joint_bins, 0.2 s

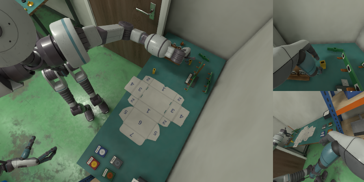R joints 75 90 -86 124 143 -44 -14, 370 -246 176, -60 67 -44, 80 55 -24, 119, tips 21 -14 152, 30 130 154, 6 130 155. L joints -13 43 48 99 10 -90 119, 254 937 62, 27 32 -91, 75 -66 -1, 18, tips 21 -31 153, 22 -85 155, 9 -54 93. Torso joints 480. Base. Camera 656 248 1183, -30 16 -94, 47 88 0

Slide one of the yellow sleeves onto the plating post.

127 127 127 127 128 128 127 255 128 128 128 128 128 128 128 128 128 131 130 122 120 127 135 130 39 128 128 128 128 128 128 128 128 128 129 128 128 128
